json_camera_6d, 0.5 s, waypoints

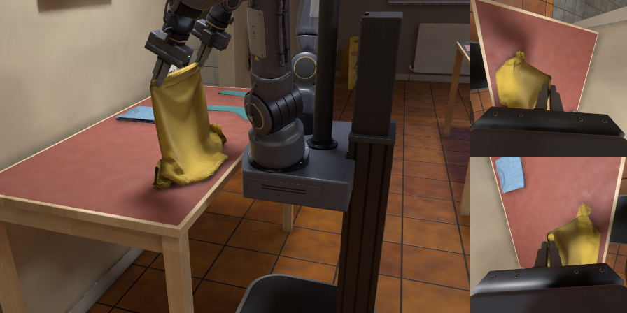R -113 -305 1422, -41 77 49, 85 52 -11, 4. L -208 -202 1180, -41 77 49, -85 -52 11, 5. Base. Camera 1364, -2 -92 -38
{"right": {"position": [-0.113, -0.305, 1.422], "rotation": [0.336, -0.371, 0.865, 0.847, 0.520, -0.106], "gripper": 0.004}, "left": {"position": [-0.208, -0.202, 1.180], "rotation": [-0.338, 0.371, -0.865, -0.847, -0.521, 0.107], "gripper": 0.005}, "base": [0.000, 0.000, 0.000]}

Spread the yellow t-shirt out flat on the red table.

{"right": {"position": [-0.148, -0.277, 1.448], "rotation": [0.337, -0.373, 0.864, 0.834, 0.545, -0.090], "gripper": 0.006}, "left": {"position": [-0.243, -0.175, 1.206], "rotation": [-0.339, 0.371, -0.865, -0.832, -0.548, 0.091], "gripper": 0.006}, "base": [0.000, 0.000, 0.000]}
